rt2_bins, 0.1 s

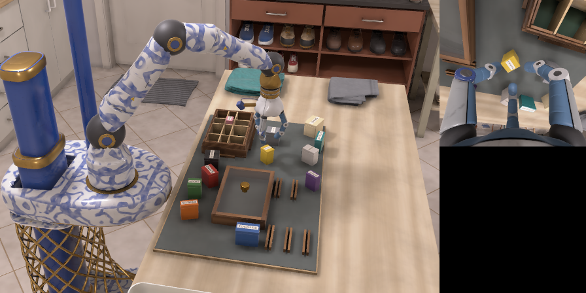R 507 236 112, 0 0 -100, 25 97 0, 45, tips 0 -30 146, 27 16 146, -26 15 146. Base. Camera 640 -1230 1038, -16 82 -55, 98 20 0

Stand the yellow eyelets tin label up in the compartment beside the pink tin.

0 129 127 124 128 128 128 175 128 128 128 128 128 128 128 128 128 128 128 128
